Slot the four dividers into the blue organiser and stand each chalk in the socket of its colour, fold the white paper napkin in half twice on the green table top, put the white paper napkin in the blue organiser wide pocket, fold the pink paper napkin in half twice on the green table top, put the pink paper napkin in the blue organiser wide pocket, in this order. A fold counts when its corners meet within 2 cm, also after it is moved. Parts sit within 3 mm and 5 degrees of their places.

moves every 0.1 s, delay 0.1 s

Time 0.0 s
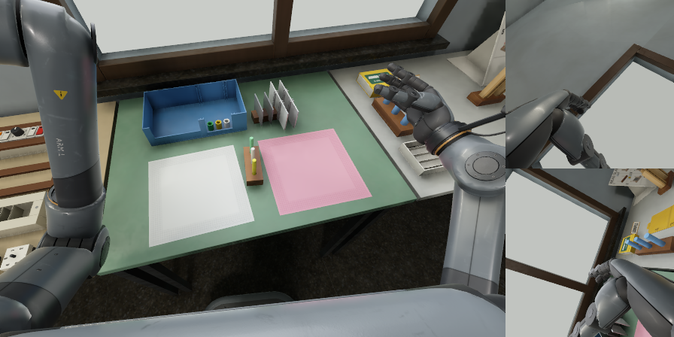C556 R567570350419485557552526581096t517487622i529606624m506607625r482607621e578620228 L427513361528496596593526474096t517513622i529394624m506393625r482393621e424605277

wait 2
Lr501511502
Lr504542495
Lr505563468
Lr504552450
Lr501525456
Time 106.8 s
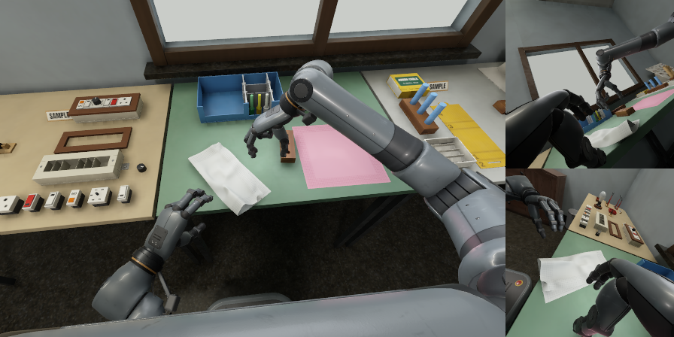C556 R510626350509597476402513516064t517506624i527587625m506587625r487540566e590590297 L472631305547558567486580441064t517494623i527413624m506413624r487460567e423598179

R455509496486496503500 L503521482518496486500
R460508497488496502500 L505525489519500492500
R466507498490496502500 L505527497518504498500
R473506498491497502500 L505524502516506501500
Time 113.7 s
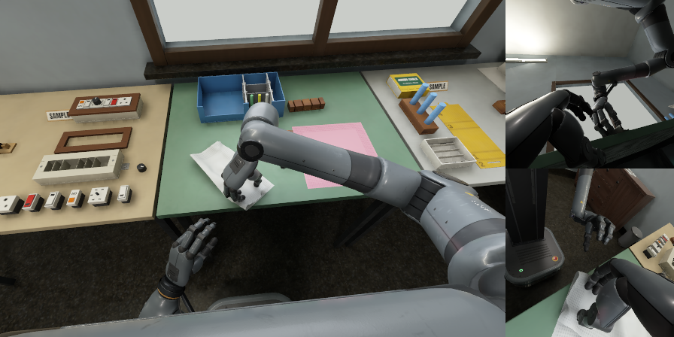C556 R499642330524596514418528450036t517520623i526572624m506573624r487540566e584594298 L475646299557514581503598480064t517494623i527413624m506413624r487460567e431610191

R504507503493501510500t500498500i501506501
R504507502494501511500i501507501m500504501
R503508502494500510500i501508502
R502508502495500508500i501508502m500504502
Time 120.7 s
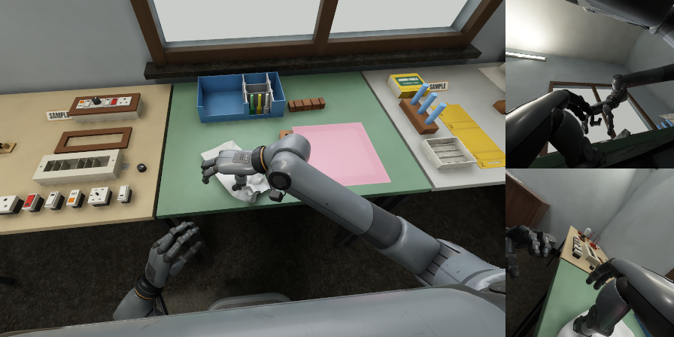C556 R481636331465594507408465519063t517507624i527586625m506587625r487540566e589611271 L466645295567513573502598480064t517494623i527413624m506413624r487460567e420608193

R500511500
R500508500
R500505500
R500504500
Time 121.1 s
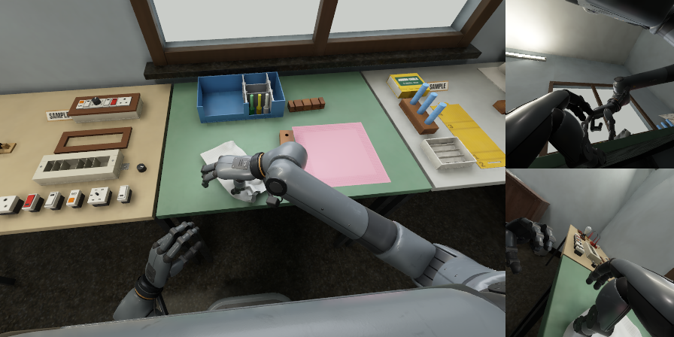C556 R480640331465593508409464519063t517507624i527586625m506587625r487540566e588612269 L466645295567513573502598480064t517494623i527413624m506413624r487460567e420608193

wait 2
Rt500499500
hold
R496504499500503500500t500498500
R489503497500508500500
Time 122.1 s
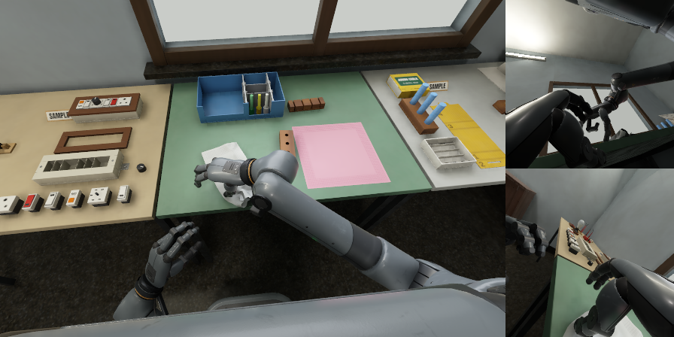C556 R474640329467593513412465533063t516507623i527586625m506587625r487540566e580618262 L466645295567513573502598480064t517494623i527413624m506413624r487460567e420608193

R480504493500514500500t502499501
R479504493500513501500
R480504493500512501500t503499501e475505480
R482504493500510500500e484502490
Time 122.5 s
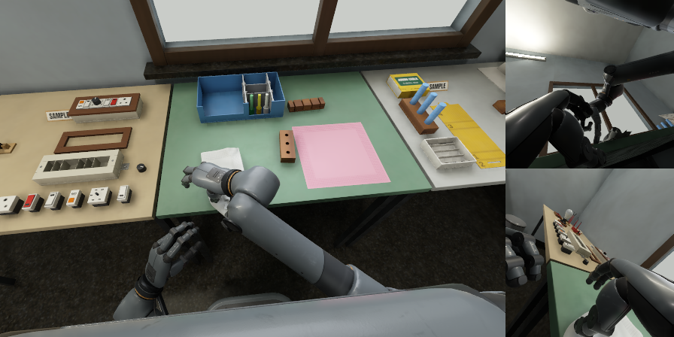C556 R466640327470593519420465549063t515507624i527586625m506587625r487540566e566623251 L466645295567513573502598480064t517494623i527413624m506413624r487460567e420608193

R487504495500507500500e491501495
R494504497t503499500
hold
hold
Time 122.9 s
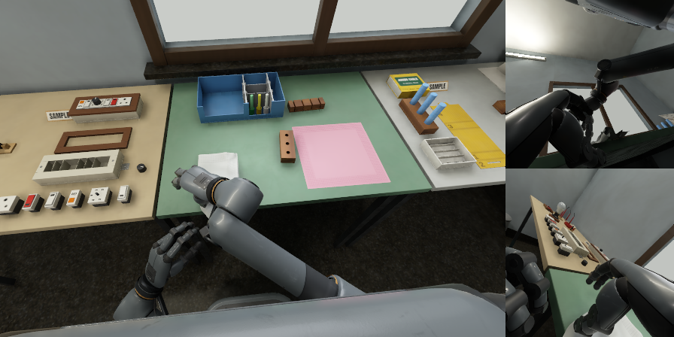C556 R461640325473594522425465557063t516507624i527586625m506587625r487540566e561624249 L466645295567513573502598480064t517494623i527413624m506413624r487460567e420608193

Rt503498500
R500502500
R500500500t503498499e505499503
R500493500500499501500e510498512
R500482500501498501500e511497518
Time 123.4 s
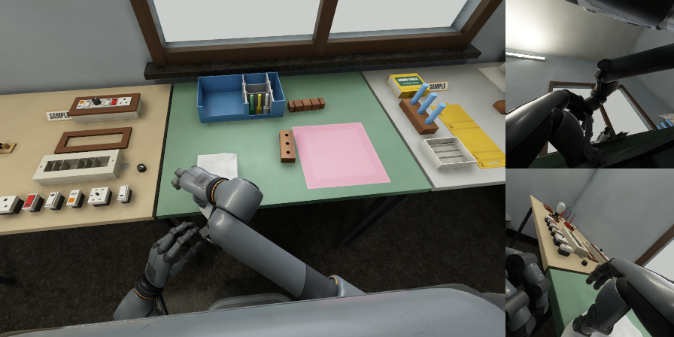C556 R461640324473594522425465557063t518507624i527586625m506587625r487540566e562624249 L466645295567513573502598480064t517494623i527413624m506413624r487460567e420608193

R508474498501498503500t498500500e514497510
R521471494501499508500e523498492
R536477490502502513500
R547486487503505518500t499501500
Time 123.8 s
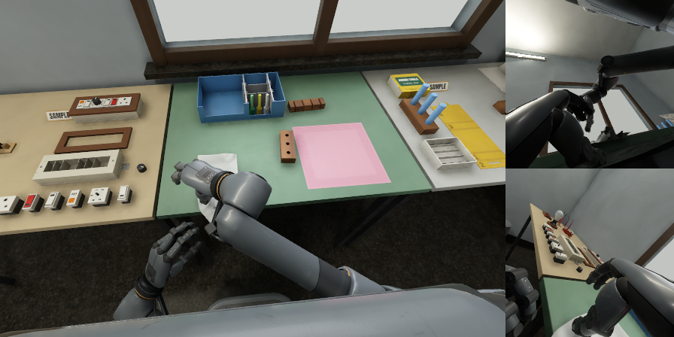C556 R465631323467592522426460555064t518506623i527586625m506587625r487540566e569623252 L466645295567513573502598480064t517494623i527413624m506413624r487460567e420608193

R552494484503508520500
R554499483502510521500
R552504484502512521500
R550509484503513520500
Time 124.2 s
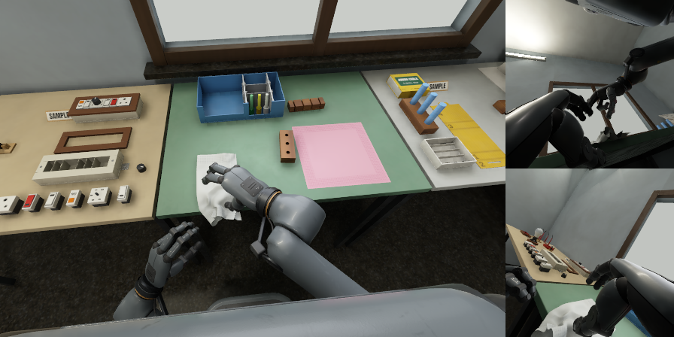C556 R484626317445578530446440559063t517507623i527586625m506587625r487540566e586616227 L466645295567513573502598480064t517494623i527413624m506413624r487460567e420608193

R545513485503514518500
R540514487503514515500
R533512490502512512500
R525510492502510510500
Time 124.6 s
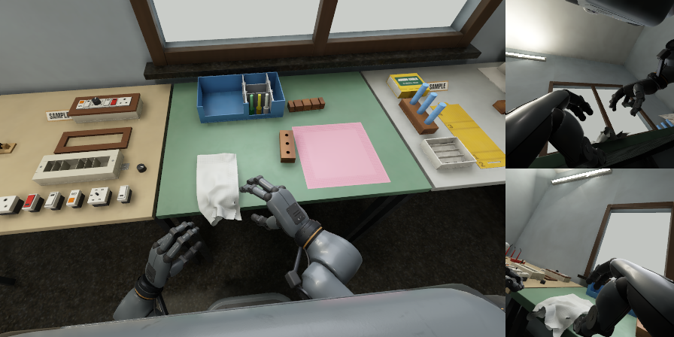C556 R503630311434560545476427564063t517507623i527586625m506587625r487540566e589604203 L466645295567513573502598480064t517494623i527413624m506413624r487460567e420608193

R517508495501508507500
hold
hold
R500501500
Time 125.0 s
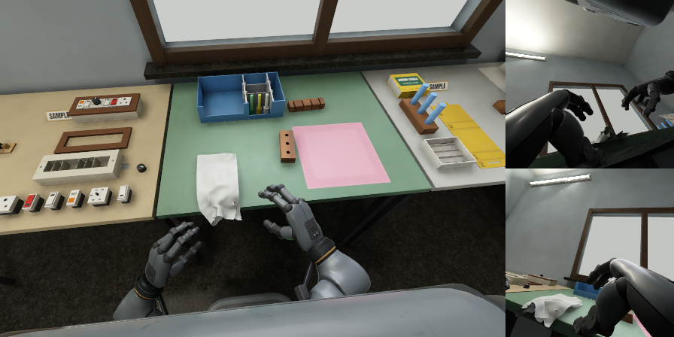C556 R511632309433552553491424564063t517507623i527586625m506587625r487540566e587600196 L466645295567513573502598480064t517494623i527413624m506413624r487460567e420608193

hold
R497502500504499500500t500507500i500496500m500494500 L501500506500502499500t500494500i499507500m500506500
R490504501510499502500t500512500i499490500m500489500 L503499516500505498500t500488500i499512500m500511500
R485506502513498503500t500513500i499489500m500488500 L506499524500507499500t500488500i499513500m500512500
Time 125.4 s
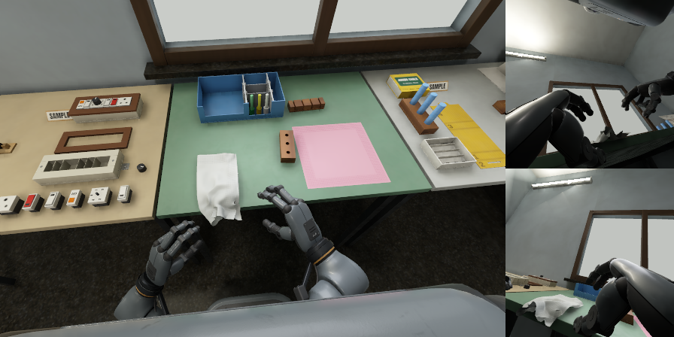C556 R510633309433550554491421561058t517510623i527584625m506584625r487540566e587601197 L466644297569512572503598480059t517491623i527416624m506416624r487460567e420608194

R484507503515498502500t500511500i499489500m500488500 L509499526500506499500t500489500i499512500m500512500
R484507503515498502500t500509500i499494500m500495500 L511500522500504499500t500490500i499511500m500512500
R485507502515498503500t500502500i499494500m500495500 L513501515t500491500i499511500m500512500
R484507502515498503500t500502500i500496500m500497500 L510501509t500491500i499511500m500512500
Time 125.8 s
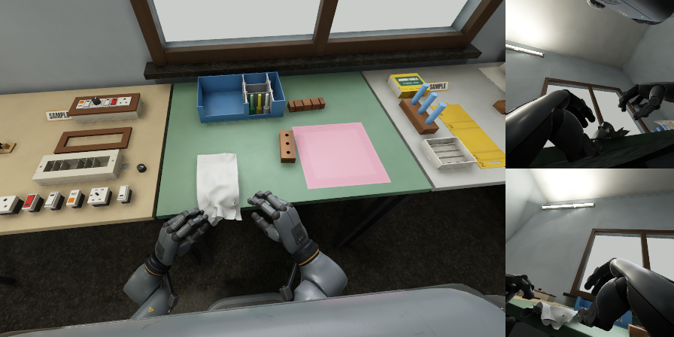C556 R503635310429534562493410542032t517523623i526572625m506572625r487540566e585607204 L470644307574511566503598480029t517477624i525432624m506431625r487460567e419613204

R484507503515498503500t500499500m500498500 L505501504t500490500i500505500m500505500
R485507503514498502500t500509498i500495498m500495498r500500499 Lt500491500i500505500m500505500
R487506502513498502500t500499500i500499500m500499500r500500501 Lt500499500i500502500
R490505501510499501500t500505499i500496499m500497499r500500499 Lt501499499i500504499m500504499r500500498
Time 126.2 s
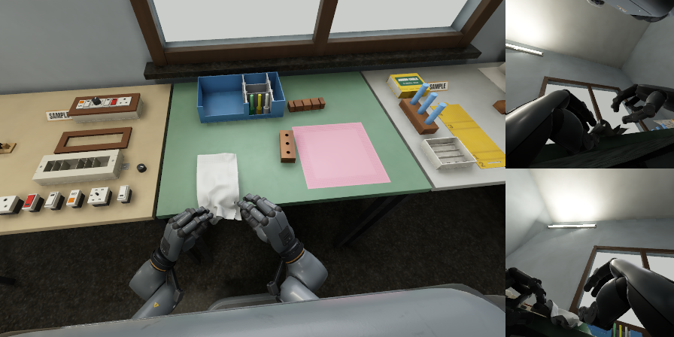C556 R497637312427518566496402521024t517527623i525567624m506567624r487540566e581614214 L472645308574511566503598480010t517467624i525440625m506440625r487460567e420614206

Rt500498501i500502501m500501501r500500501 Lt501499499i500504499m500505499r500500497
Rt500503500i500499500m500499500r500501500
Rt500498501i500502501m500502501r500500501 Lm500502500r500500497
Ri500501500m500501500 Lt500499500
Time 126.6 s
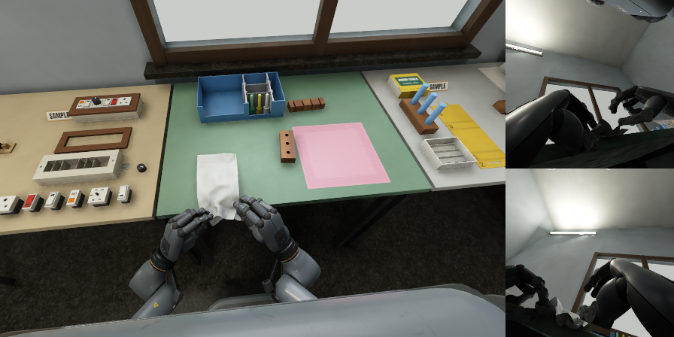C556 R495638312426513566496401515023t517527623i525567625m506567624r487540567e579616218 L472645308574511566503598480005t517466623i524444624m506445624r487460564e420614206

Lr500499498
Li500501500
Lt500499500m500501500
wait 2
Lt500499500i500501500
hold
Lm500501500
hold
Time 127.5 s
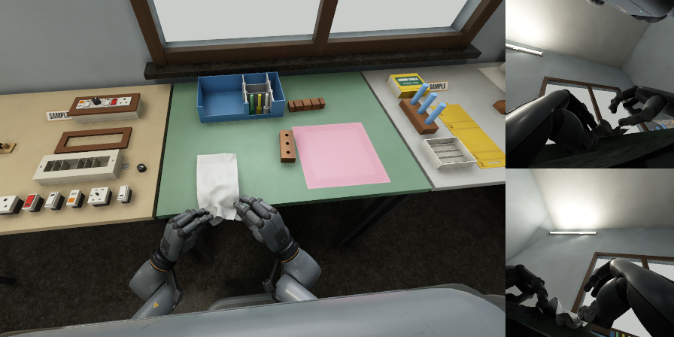C556 R495638312426513566496401515026t517525624i525568625m506568624r487540567e579616218 L472645308574511566503598480001t518464623i524446624m506447624r487459562e420614206

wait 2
Lt499501500r500500501
R499502500 Lt500498499i500501500
R499506500 Lm500501499r500500499
R499508500
R499509500 Li500501500r500500498
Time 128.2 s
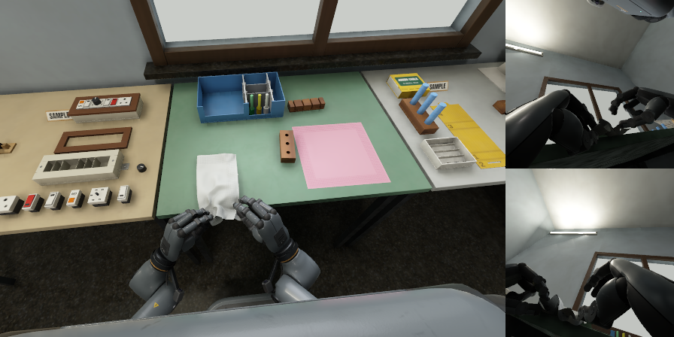C556 R495640312426513566496401515026t517525624i525568625m506568624r487540567e579616218 L472645308574511566503598480000t517463622i524446624m506447624r487459562e420614206

R499509500 Lm500501500
R499510500
R499507500
hold
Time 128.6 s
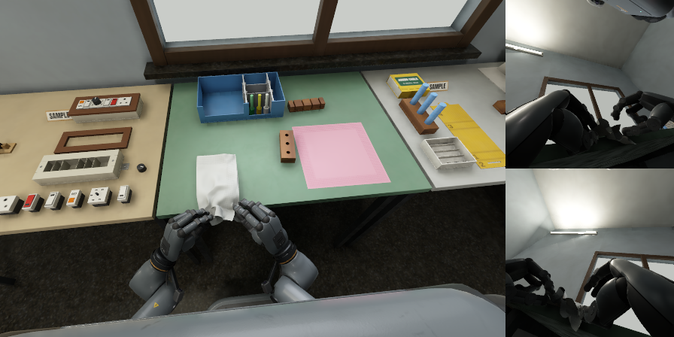C556 R494644312426513566496401515026t517525624i525568625m506568624r487540567e578617220 L472645308574511566503598480000t517463622i524447624m506447624r487459560e420614206

hold
hold
R496500499
R492501498
R490500498 Lr500499499
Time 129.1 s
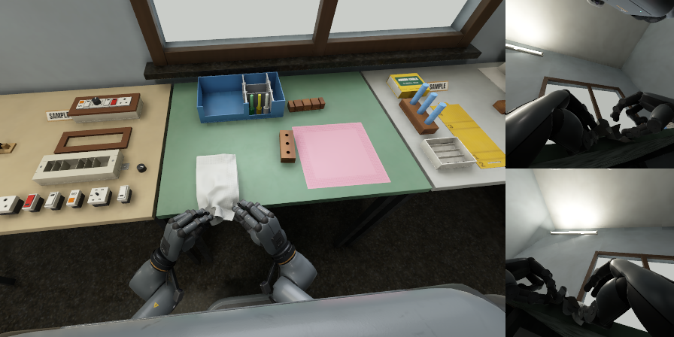C556 R493644312426513566496401515026t517525624i525568625m506568624r487540567e577618220 L472645308574511566503598480000t517463622i524447624m506448624r487459560e420614206

R491500499
R491499499
R492499499
R495499499
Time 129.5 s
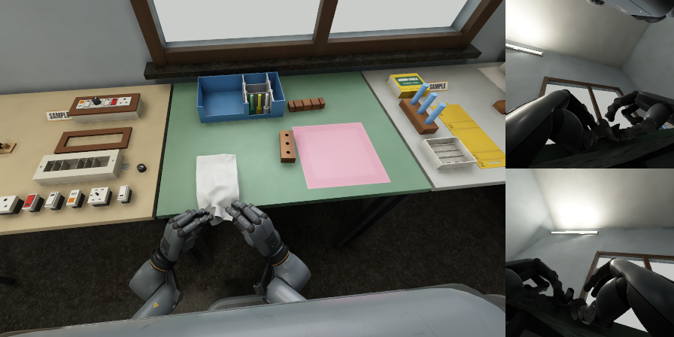C556 R489644311426513566496401515026t517525624i525568625m506568624r487540567e575618220 L472645308574511566503598480000t517463622i524447624m506448624r487458559e420614206

hold
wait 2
R500501500t500506500i499495500m500495500
R500502499i499490500m500490500
R500503499i500495500m500495500
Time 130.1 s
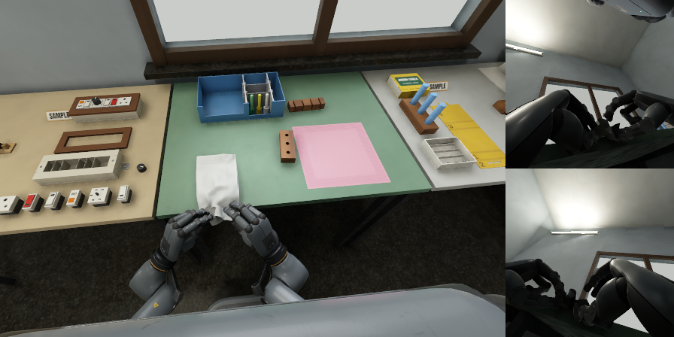C556 R488644311426513566496401515024t517526624i525567625m506567624r487540567e574619220 L472645308574511566503598480000t517463622i524447624m506448624r487458559e420614206

R500503499t500505500i499494500m500495500
R500502500t500504500m500497500
R500503500t500502500i500499500m500499500
R500503499t500504499i500497499m500497499r500500499
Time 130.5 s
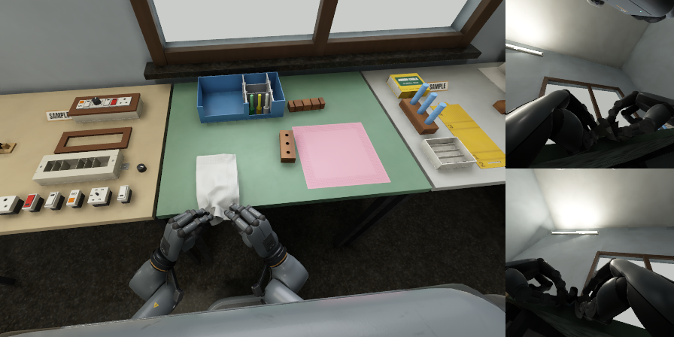C556 R488645310426513566496401515010t517533624i525559625m506559625r487540567e574619220 L472645308574511566503598480000t517463622i524447624m506448624r487458559e420614206

R500502499t500502500i500499500m500499500
Rt500503499i500498499
R500500500t500504499i500497500m500498500r500500497
Rt499500500i500501500m500500501r500500501
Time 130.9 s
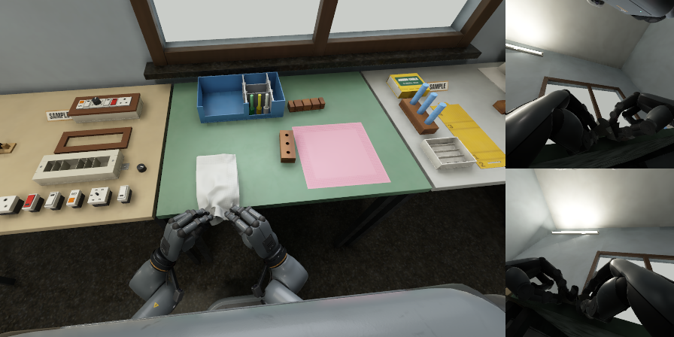C556 R488646310426513566496401515005t517536623i524557624m506558624r487540566e573619221 L472645308574511566503598480000t517463622i524447624m506448624r487458559e420614206

Rt500499501m500501500r500500501
Rt500498501m500501500
hold
hold
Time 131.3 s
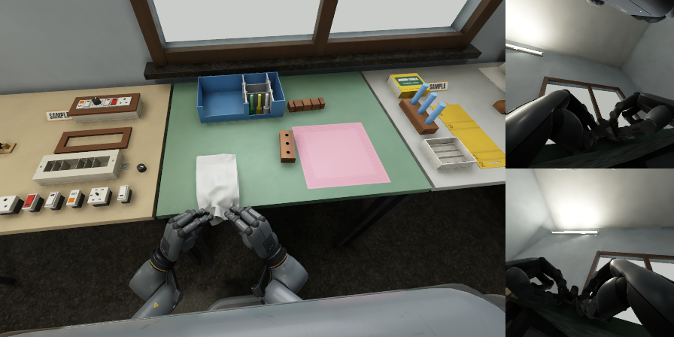C556 R488646310426513566496401515005t517536624i524558624m506558625r487540567e573619220 L472645308574511566503598480000t517463622i524447624m506448624r487458559e420614206

Rt500503500i500498500m500497500
Rt500505500i500495500m500495500
Rt500505500m500495500
Rt500505500i500495500m500495500
Rt500506500i499494500m500494500
Rt500508499i499493499m500494499
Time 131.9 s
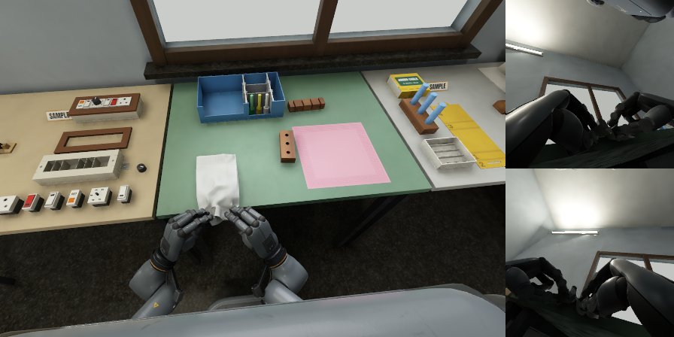C556 R488646310426513566496401515000t517539624i524555625m506553625r487540567e573619220 L472645308574511566503598480000t517463622i524447624m506448624r487458559e420614206

Rt501507498i500496499m500497499
Rt501512496i499493498m500495497r500500498
Rr500500497
hold
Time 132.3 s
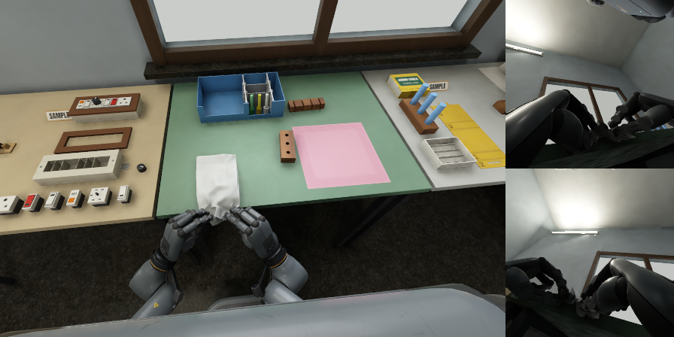C556 R488646310426513566496401515000t516538625i524551625m506551626r487540566e573619220 L472645308574511566503598480000t517463622i524447624m506448624r487458559e420614206

Rm500495498r500500497 L500500500500501500500
R502500499500499501500r500500497 L498500500500503500500
R504500499 L496499499500505499500
R505500499500499500500r500501498 L495499499500505499500
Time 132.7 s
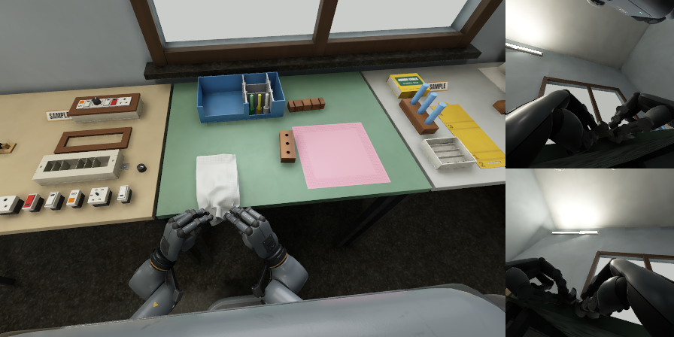C556 R488646310426513566497401515000t515538625i524550625m506550625r487540562e574619221 L472645308575511565502598480000t517463622i524447624m506448624r487458559e419614207

R505500499500498500500 L495500498500505499500
R505499499r500501499 L495500498500506499500
R505499499500499500500r500501499 L495500499500506499500
R505500499500499500500 L495499499500505499500
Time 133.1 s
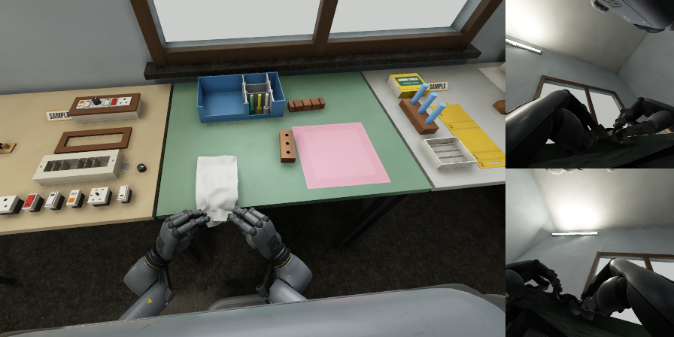C556 R491646310424512564497401515000t515538625i524550625m506550625r487541560e576618221 L470644307580510558502598480000t517463622i524447624m506448624r487458559e415613210

R505500499 L495499499500505499500
R503500499500499500500 L497500499
hold
hold
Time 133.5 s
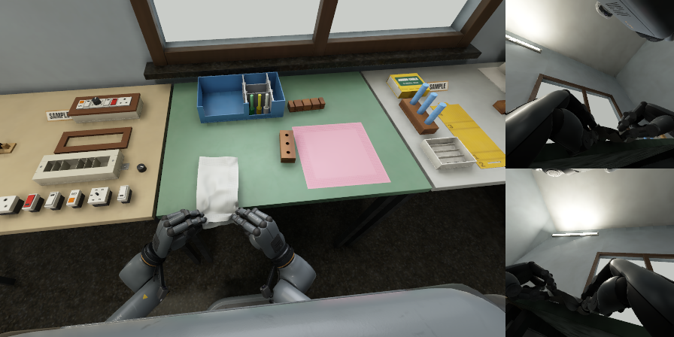C556 R492646309423512563496401515000t515538625i524550625m506550625r487542560e578618221 L468644306584509553502598480000t517463622i524447624m506448624r487458559e413613212

hold
Li500499500m500499500r500501501
L501499500t500504501i501493501m500493501r500501503
Lt499510501i501487501m500487501r500501505
Lt499511502i501487501m500486501r500500506
Lt500508501i501491500r500501505
